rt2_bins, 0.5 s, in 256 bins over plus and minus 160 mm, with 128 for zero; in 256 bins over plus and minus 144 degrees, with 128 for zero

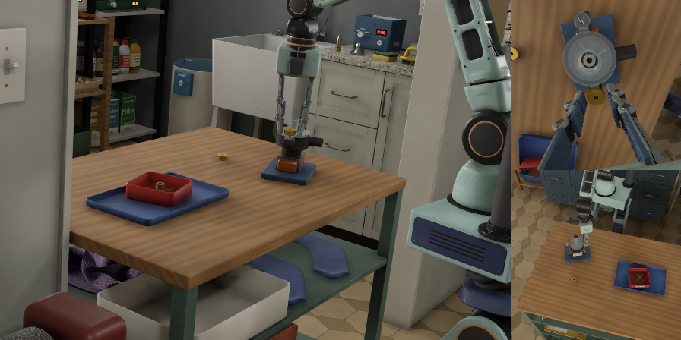R 505 64 1016, 1 -1 -100, -82 -57 -1, 34. Base. Camera -704 1561 1469, 63 -72 -28, -73 -67 10

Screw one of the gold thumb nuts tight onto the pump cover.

0 128 128 128 128 128 141 229 128 128 128
